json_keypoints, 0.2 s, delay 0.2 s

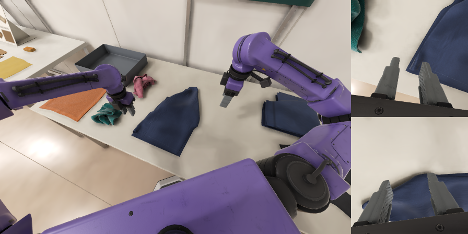R 381 -328 1025, 0 0 -100, -77 64 0, 56. L 503 99 941, 0 0 -100, -48 -88 0, 32. Base. Head -17 57. Camera 117 -21 1415, 52 -16 -84, -29 -96 0
{"right": {"points": [380.9, -327.2, 1145.2, 409.8, -351.8, 1025.3, 351.7, -303.5, 1025.2]}, "left": {"points": [502.2, 98.6, 1061.5, 489.9, 75.7, 941.4, 515.2, 121.6, 941.5]}, "base": [0.0, 0.0, 0.000], "head": [-0.299, 1.000]}

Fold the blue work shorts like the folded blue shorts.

{"right": {"points": [375.7, -275.8, 1126.1, 400.8, -296.2, 1006.0, 350.5, -254.3, 1006.2]}, "left": {"points": [496.1, 89.0, 1058.3, 489.5, 65.8, 938.2, 501.9, 112.6, 938.3]}}
